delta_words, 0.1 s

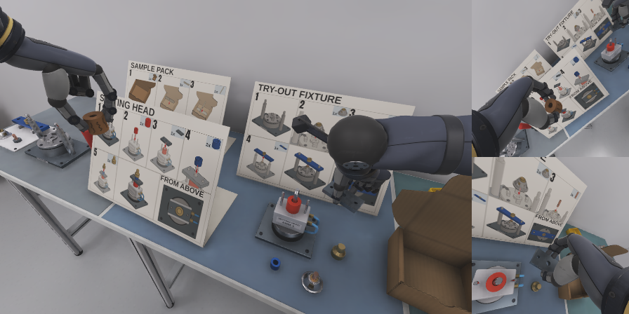R 234 378 332, 0 100 1, 77 -1 64, 33, tips 15 23 124, 23 71 125, 6 71 125, -10 42 56, -22 42 51. L -243 201 346, 0 100 0, -57 0 -83, 25, tips 15 -25 124, 24 -65 125, 6 -66 125, -10 -43 56, -22 -42 51. Base. Camera 532, 0 64 77, 100 0 0

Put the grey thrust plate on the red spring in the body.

R left 26 up 29 away 3 tipnear 1 ccw 9 close 15t501516496i499492498m500492497r499500501l500500500 L right 0 close 15t501487497i499507498m500506498r500500500l500500500 B500500500
